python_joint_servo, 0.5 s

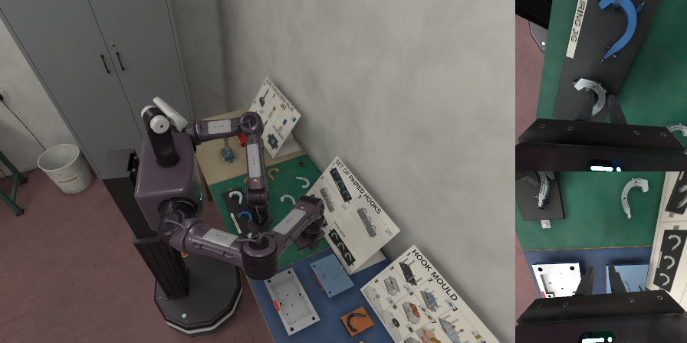R joints 112 38 -121 92 -72 16 -145, 525 -221 122, 0 0 -100, 95 30 0, 26. L joints 103 -6 -119 98 -59 8 133, 364 -73 31, 0 0 -100, 87 50 0, 26. Torso joints 703. Base. Camera 248 -741 1207, 10 66 -74, 99 -16 0
right.servo_j([1.952, 0.659, -2.117, 1.613, -1.251, 0.282, -2.528])
right.gripper.move(0.026)
left.servo_j([1.792, -0.100, -2.071, 1.708, -1.028, 0.148, 2.318])
left.gripper.move(0.026)
torso.move(0.703)
base.move(0.000, 0.000, 0.000)

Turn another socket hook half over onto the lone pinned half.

right.servo_j([1.952, 0.657, -2.117, 1.613, -1.252, 0.282, -2.526])
left.servo_j([1.856, -0.003, -2.019, 1.770, -1.071, 0.193, 2.325])
